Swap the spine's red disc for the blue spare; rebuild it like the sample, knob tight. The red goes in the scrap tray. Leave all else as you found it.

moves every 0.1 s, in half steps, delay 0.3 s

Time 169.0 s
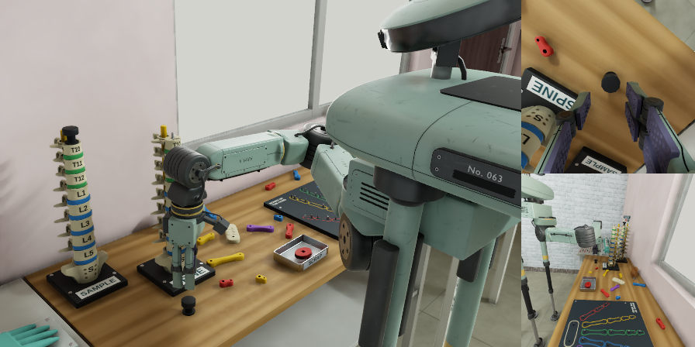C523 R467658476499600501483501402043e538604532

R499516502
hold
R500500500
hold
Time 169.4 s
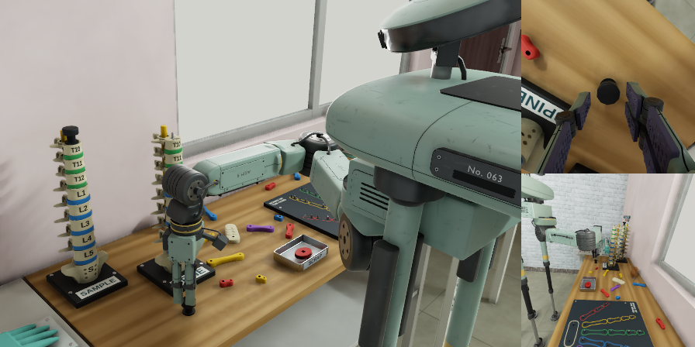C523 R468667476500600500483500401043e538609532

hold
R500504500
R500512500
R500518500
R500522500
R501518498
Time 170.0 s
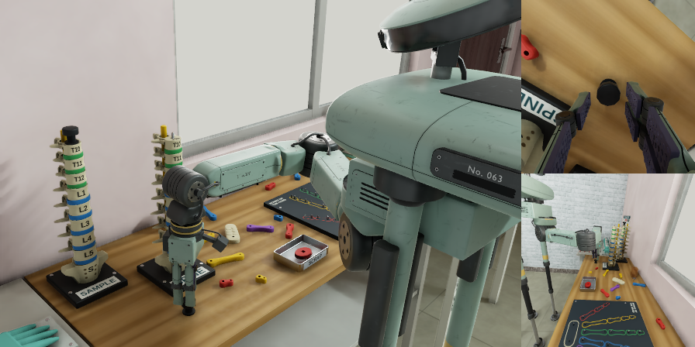C523 R467667476500600500483500401043e538609532

R500512500
R500504500
hold
hold
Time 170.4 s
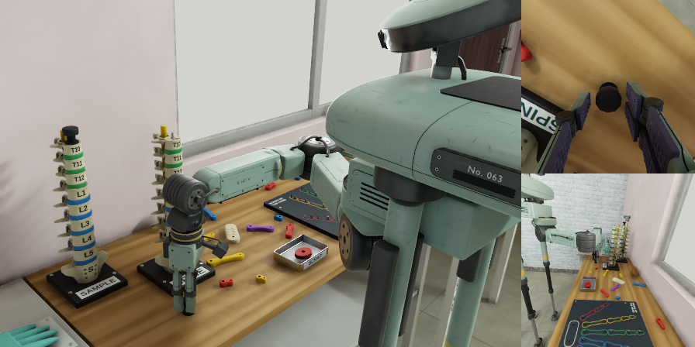C523 R468671476500600500483500401043e538611532

R500500500500500500474
hold
hold
hold
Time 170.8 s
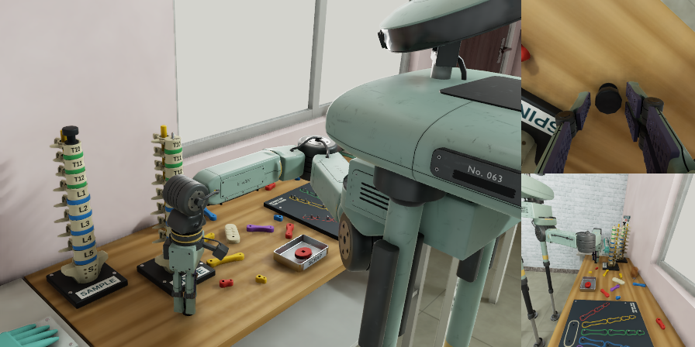C523 R468672476500600500483500401043e538612532

hold
hold
hold
hold
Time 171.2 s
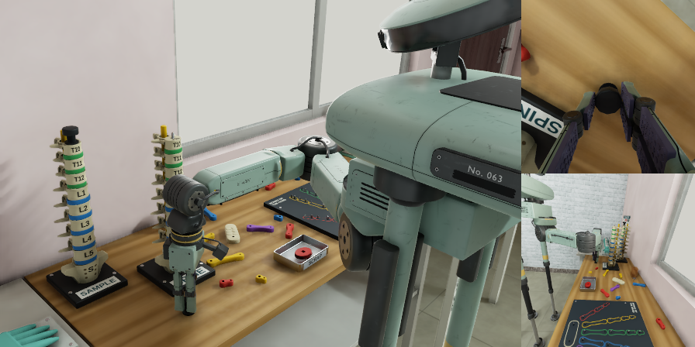C523 R468672476500600500483500401030e538612532

hold
hold
R500494500
R500484500
R500466500500498500500
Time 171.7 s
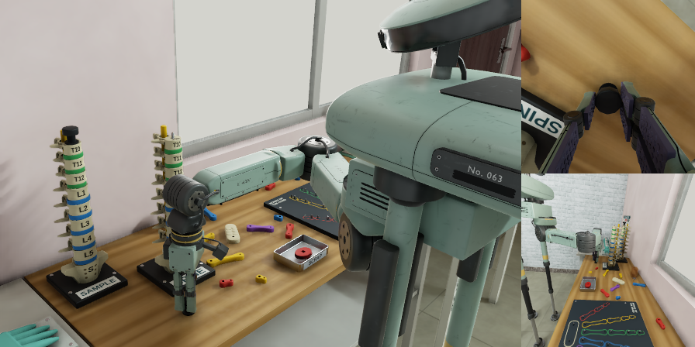C523 R468672476500600500483500401030e538612532

R500446500e500482500
R500426500
R500410500
R500400500501498498500
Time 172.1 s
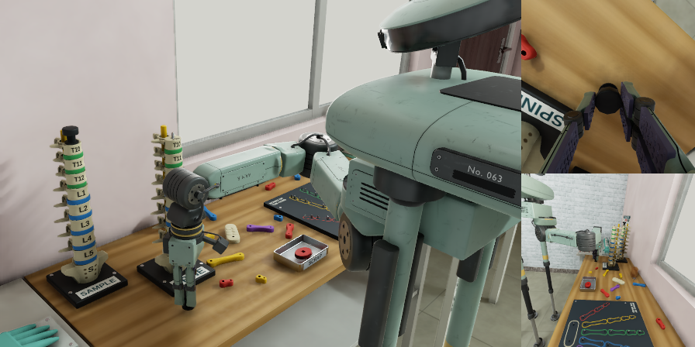C523 R468667476500600500484500401030e538610532

R500396500
R500394500500498500500e509418484
R500394500500498500500e513412480
R500396500500498500500e506432480
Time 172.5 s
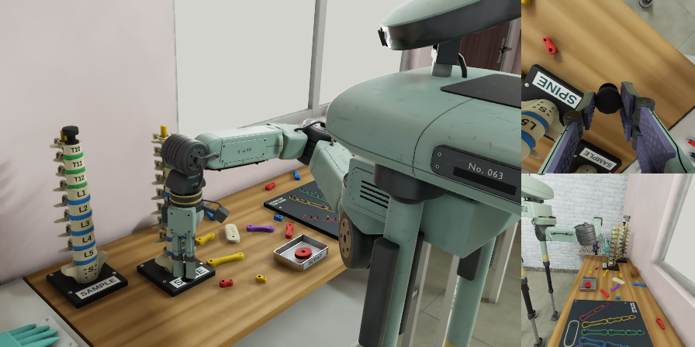C523 R468648476500600500485500401030e537602532

R499396502e496448482
R498396504498498499500e494452481
R498400508
R494404520501498498500
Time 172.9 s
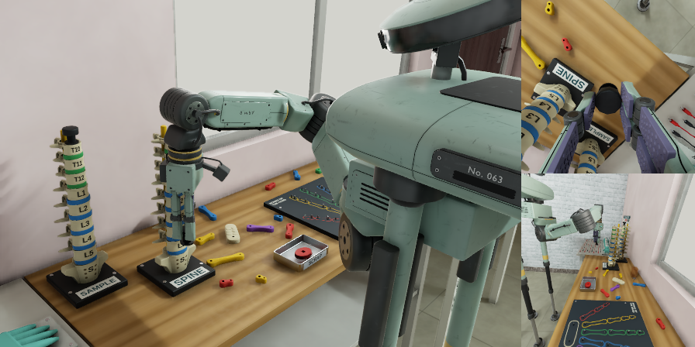C523 R468625475499600500487500401030e539586528

R489410533503496499500
R484416546
R480420558500498500500
R478426566500498500500e501460478
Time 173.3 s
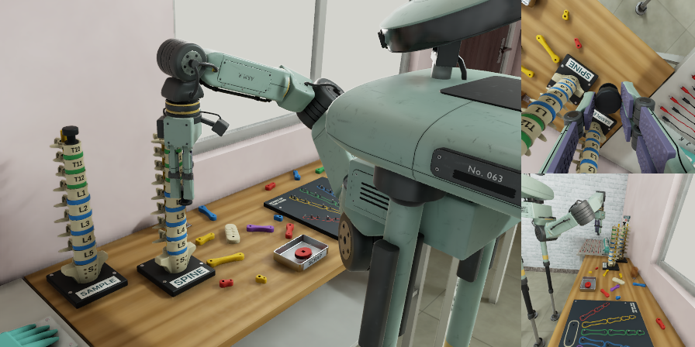C523 R467604478500600500488500401030e538577524

R479432568e512444470
R479446568502498501500e513448471
R478458570503498504500e508464477
R480478567e502482488
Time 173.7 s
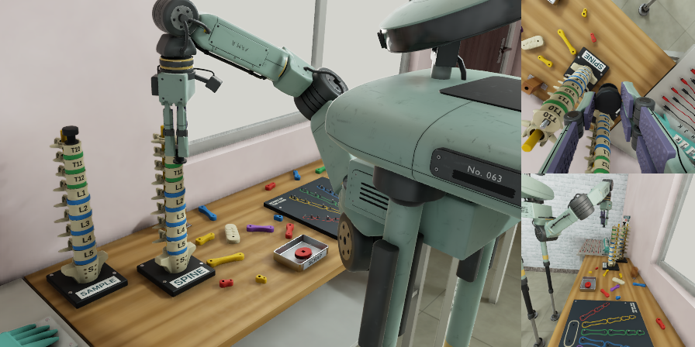C523 R463587490500600499490499400030e536570520

R482492559503500504500e498494495
R486500543e496498498
R491500529e496498498
R496500516e498498499
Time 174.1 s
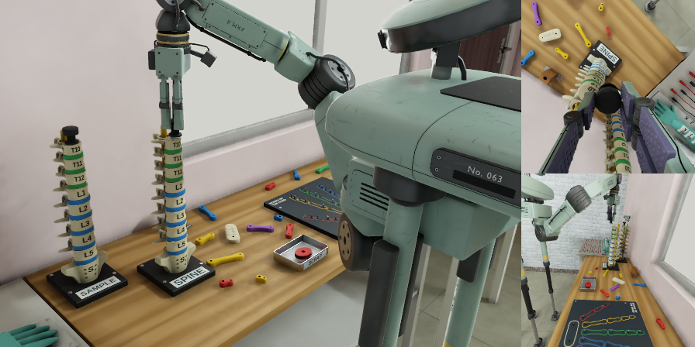C523 R459579504499600499492499400030e538562516

R497500510500500500500e498500499
hold
hold
hold
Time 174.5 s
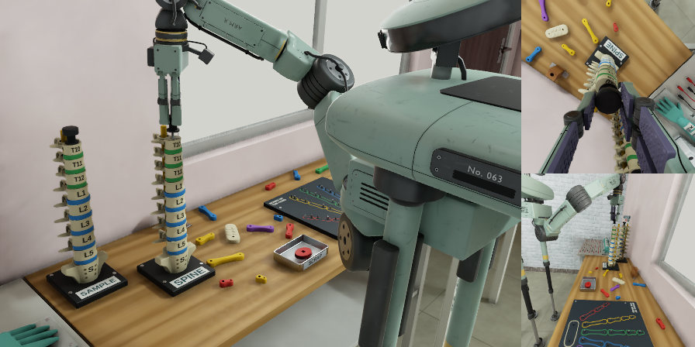C523 R457579510498600500492500400030e537562515

R500502500501498498500
R500506500501494498500
R498510499499492497500
R498512499499490497500
R500512500501492498500
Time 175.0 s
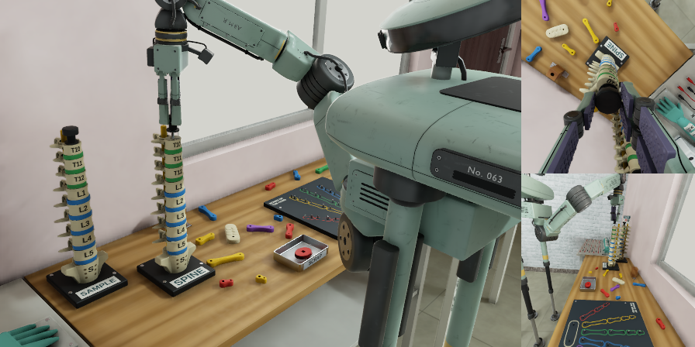C523 R457580510498600500492500400030e537562515

R500510500500494500500
R500506500500496500500e504498500
hold
hold
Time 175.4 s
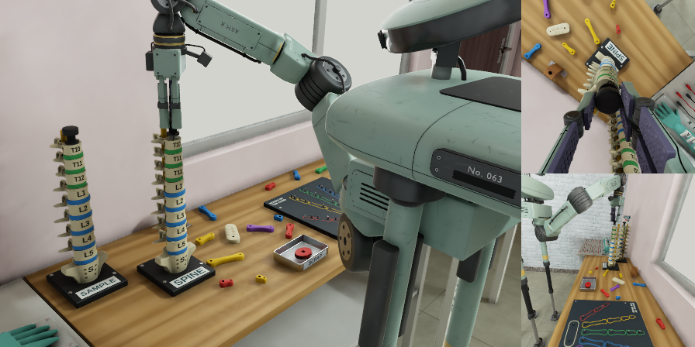C523 R457582510500600500498500400030e536564516

hold
R501502498500512500500
R501502498500530500500
R500502500500562500500e501498498
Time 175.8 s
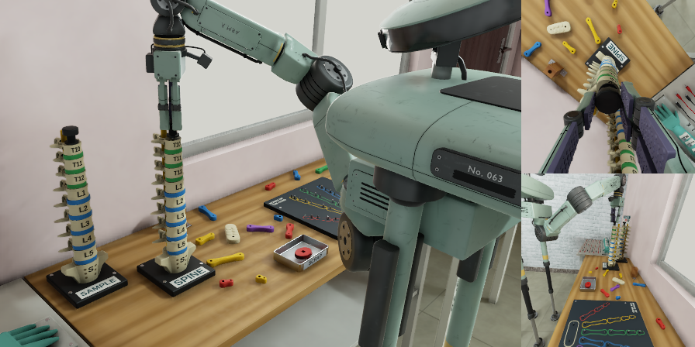C523 R457582510500600500500500400030e536563516

R500502500500594500500
R500502500500614500500e504494497
R501502498499616502500e501500503
R500502500499616502500e501502503
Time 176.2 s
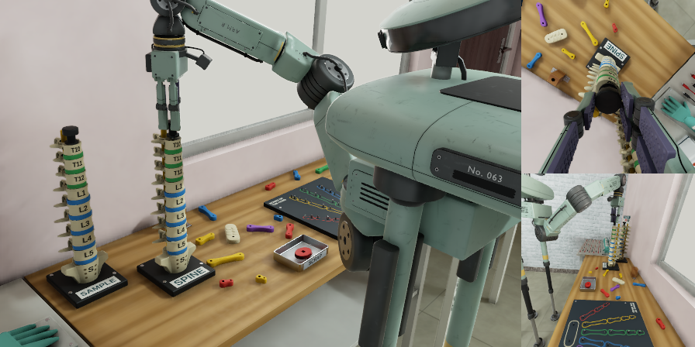C523 R457582510500600500478500402030e537562515

R500502500500616500500e502502501
R500502500499614502500e502502501
R500502500499614502500e502502501
R500502500500616500500e502502501
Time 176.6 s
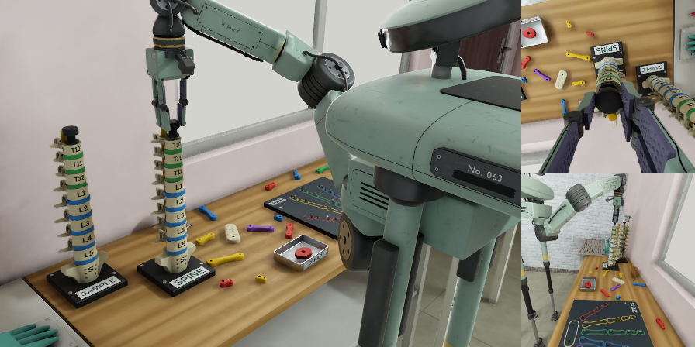C523 R457582510500600500413500451030e537561515

R500500500501608503500e503502504
R500500500501582503500
R500500500502556501500e504500500
R500500500502542501500
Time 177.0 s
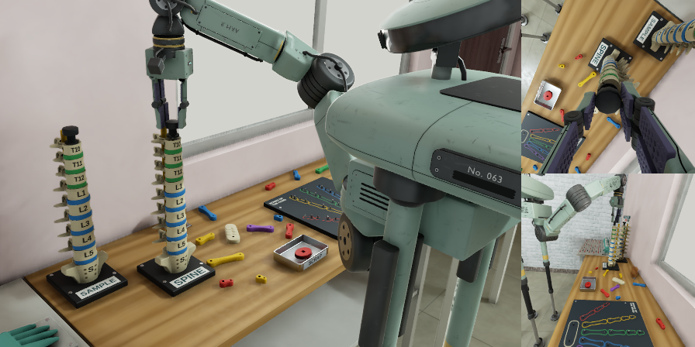C523 R457582510501600500405501532030e537561515

R500500500502538501500e504502502
R502500501502538501500
R502500501502544501500e504502502
R502500501502570501500e502504501
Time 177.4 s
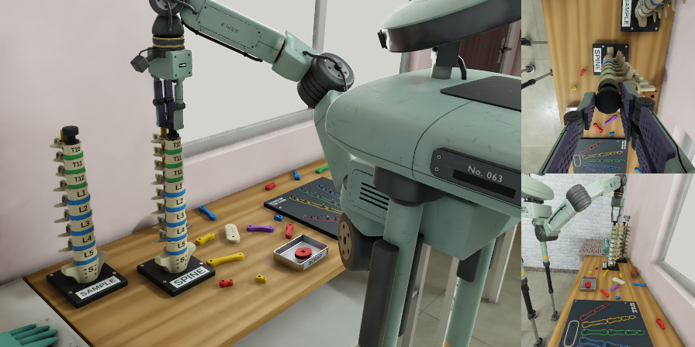C523 R457582510501600500431501572030e537561515

R500500500502596501500e502502501
R500500500502610501500e504500500
R502500501502612501500e504500502
R502500501502584501500
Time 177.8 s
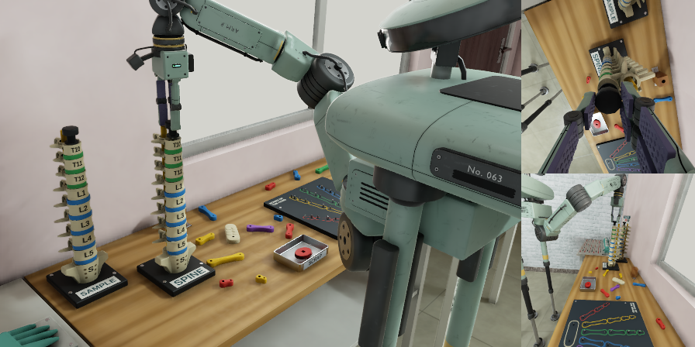C523 R457582510500600499462501592030e537562515

R502500501502556501500e503498499
R503500499503540499500
R501500498501538498500e497502501
R503500499501536498500
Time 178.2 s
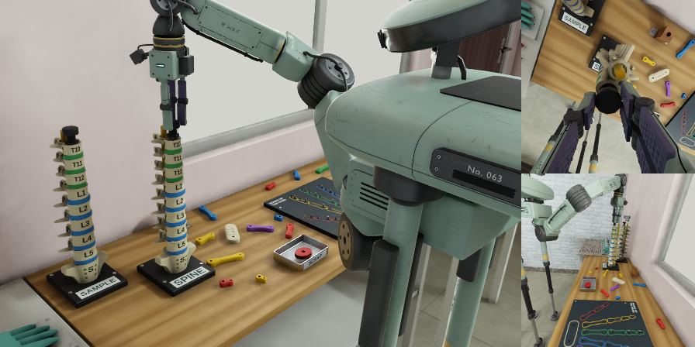C523 R457582510500600499534501594030e538561515

R502500501501542498500e497502501
R502500501501568498500e497502501
R503500499501596498500e498502499
R503500499500612500500e500500500
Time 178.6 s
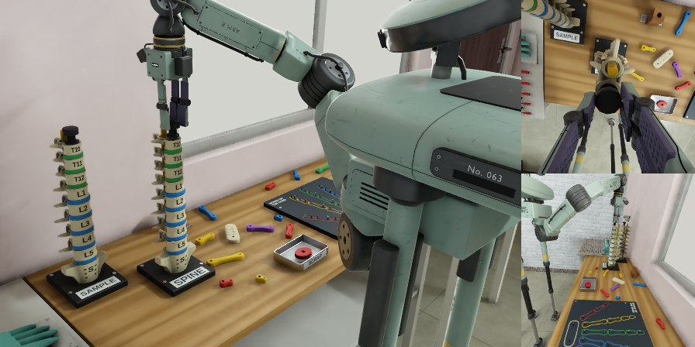C523 R457583510500600500559501581030e538561515

R503500499500608500500e497500501
R501500498501586498500
R501500498500554500500e498498499
R503500499500540500500
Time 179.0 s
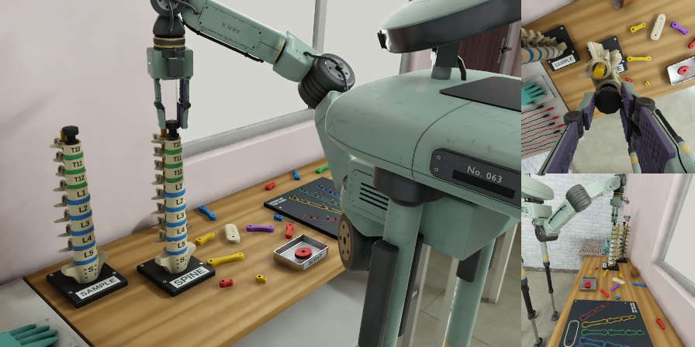C523 R457583510499600500595501531030e538562515

R503500499500538500500e497502501
R501500498500538500500
R501500498500542500500e497502501
R501500498500568500500e499502502
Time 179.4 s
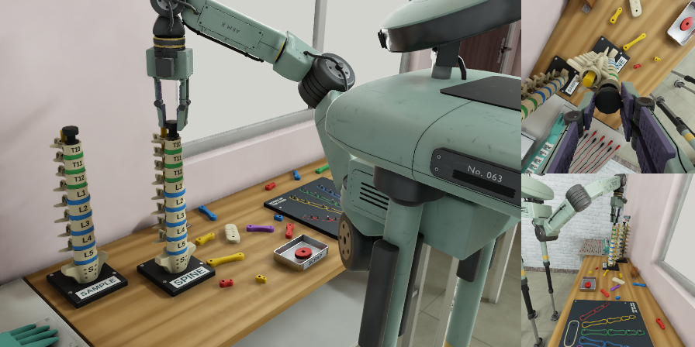C523 R457583510500600500598500482030e538561515

R501500498500596500500e499502502
R501500498500612500500e500500500
R501500498500608500500e500500500
R501500498500568500500
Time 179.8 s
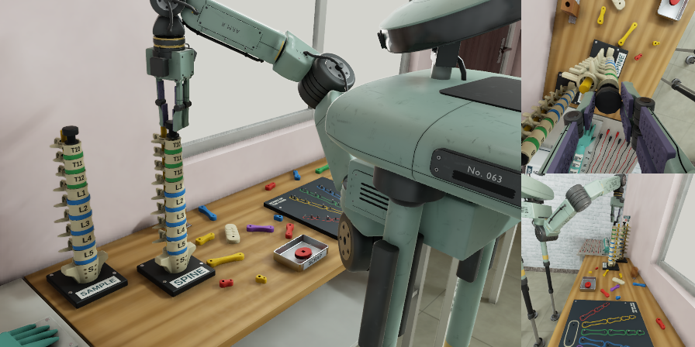C523 R457583510500600500585500448030e537562515

hold
R501500498500504500500
hold
hold
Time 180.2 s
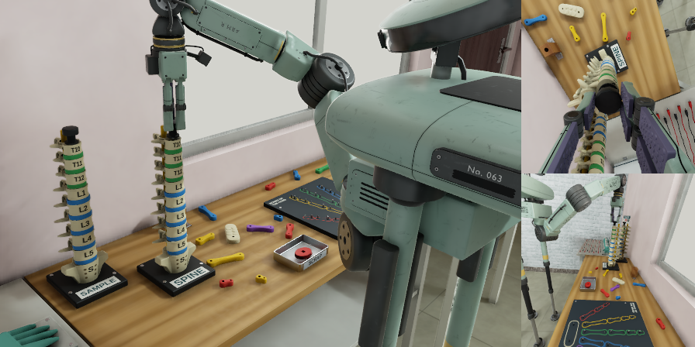C523 R457583510500600500533500406030e537561515

R500500500500500500500
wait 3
R500500500500500500510
R500500500500500500509
hold
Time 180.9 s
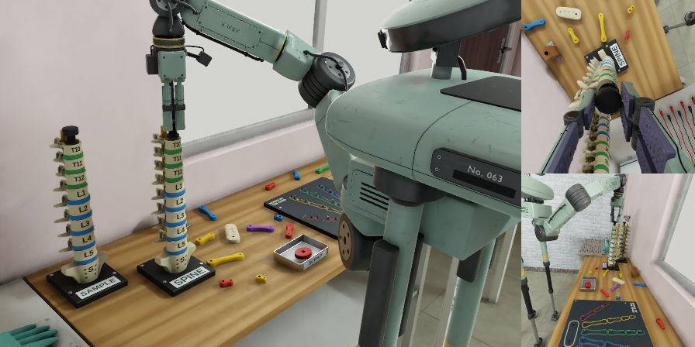C523 R457583510500600500530500405030e538561515

hold
R500500500500496500500
R500500500500460500500
R501500498500416500500
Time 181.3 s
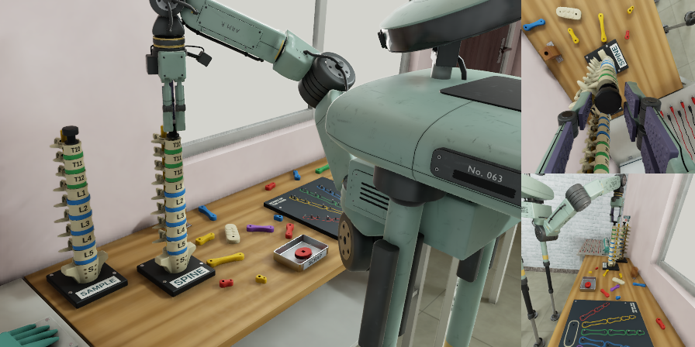C523 R457583510500600500530500405039e538561515

R500500500500392500500e493512508
R500500500500388500500e500500500
R500500500500386500500e501498498
R500500500500386500500e500500500
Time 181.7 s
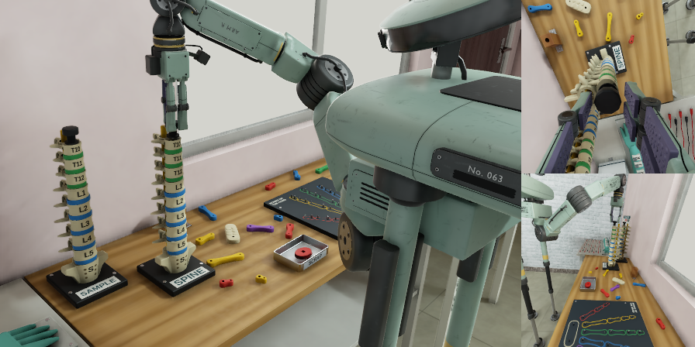C523 R457583510500600500557500418039e536563516

R500500500501386498500e500500500
R500500500501386498500e500500500
R500500500500384500500e500500500
R500500500500386500500e502500501
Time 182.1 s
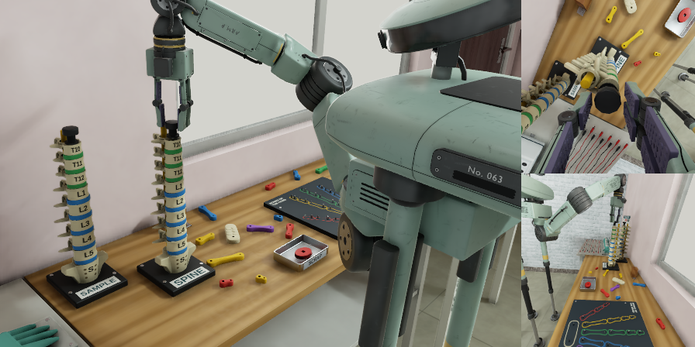C523 R457583510500600500599500487039e536564516

R500500500500386500500e500500500
R500500500500384500500e500500500
R500500500500384500500e500500500
R500500500501386498500e498498499
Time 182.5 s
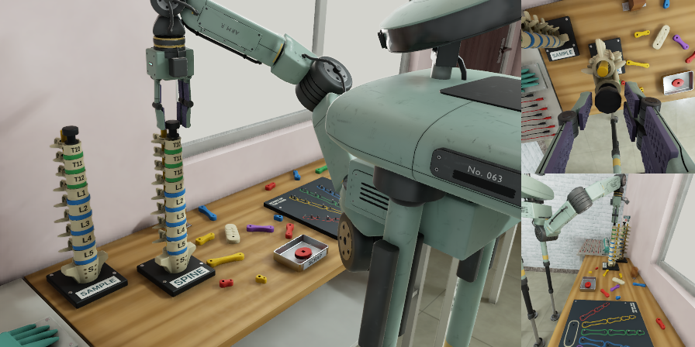C523 R457583510500600500577500564039e536564516

R500500500501384498500e500500500
R500500500500384500500e500500500
R500500500498384499500e503500499
R502500501500384500500e500500500
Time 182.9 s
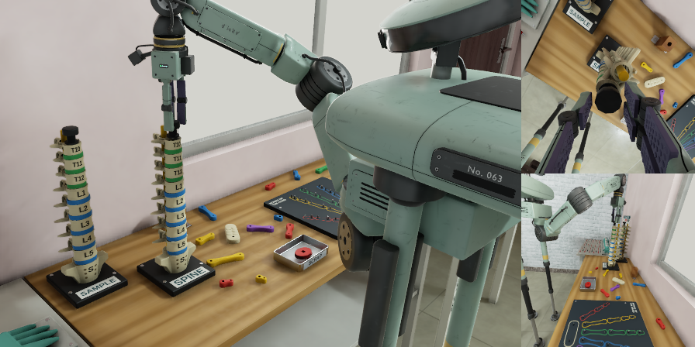C523 R457583510500600500504500600039e536564516

R500500500500386500500e500500500
R500500500500384500500e500500500
R500500500501384498500e500498500
R500500500501384498500e500500500
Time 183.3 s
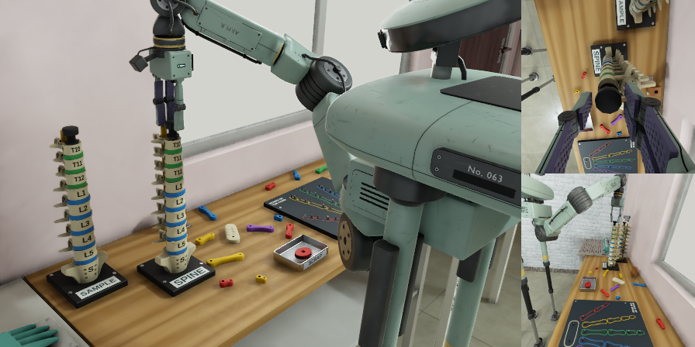C523 R457583510500600500428500570039e536564516

R500500500500386500500e500500500
R500500500500388500500e500500500
R500500500500386500500e500500500
R500500500501384498500e500500500
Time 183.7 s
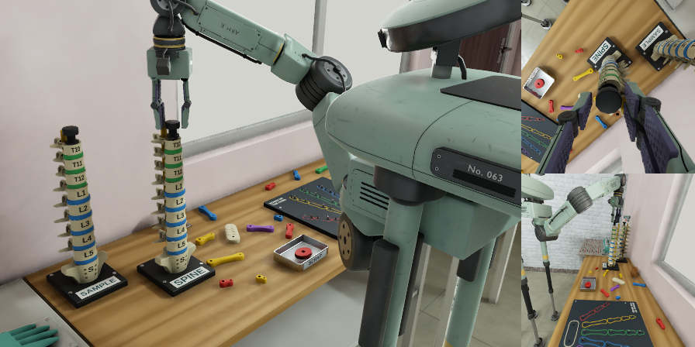C523 R457582510500600500400500492039e536563516

R500500500501384498500e500500500
R500500500500388500480e500500500
R500500500498412499500e500500500
R500500500500444500500
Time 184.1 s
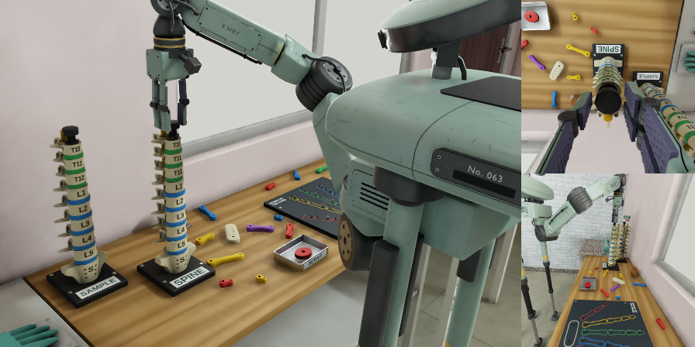C523 R457583510500600500439500421039e536564516

R500500500500472500500e500498500
hold
hold
hold
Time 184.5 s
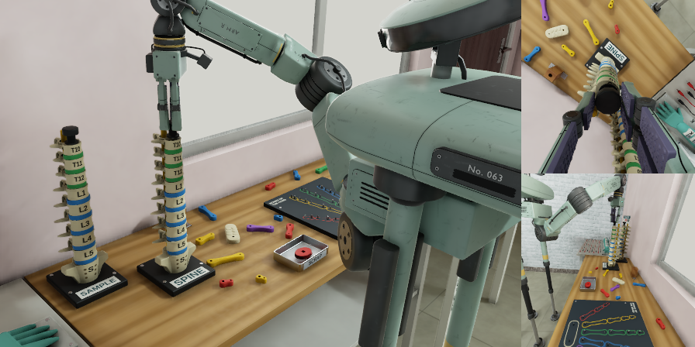C523 R457582510500600500498500400031e536564517

R498500499500500500500
hold
hold
R500500500500514500500
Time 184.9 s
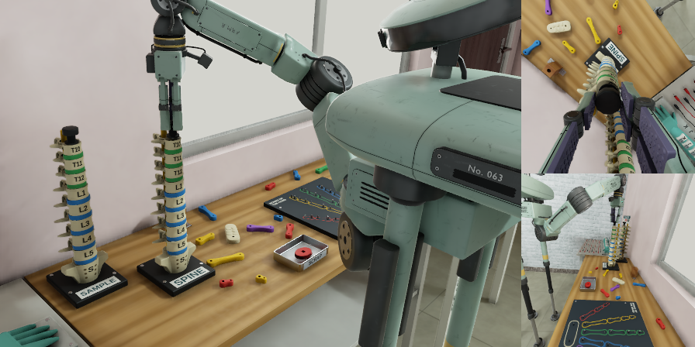C523 R457582510500600500503500400030e537563516

R500500500500534500500
R498500499500568500500e502496496
R498500499500598500500
R498502499500612500500e505494496
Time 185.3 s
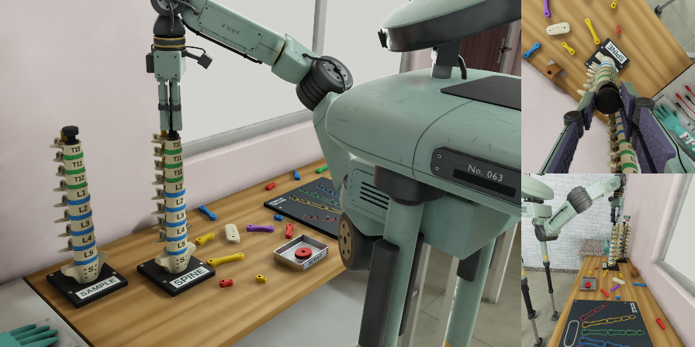C523 R457582510500600500496500400030e537563516

R500502500502616501500e503498499
R500500500500616500500e499502502
R500500500500618500500e500500500
R500500500502616501500e500500500
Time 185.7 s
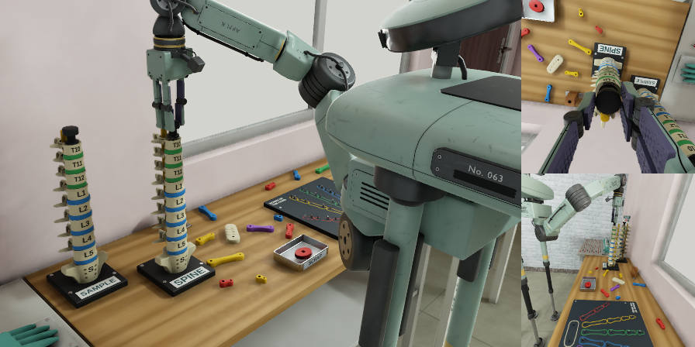C523 R457583510500600500433500426030e538561515

R499500502502612501500e500502500
R499502502500614500500e500500500
R502502501500616500500e502500501
R502500501502614501500e502500501
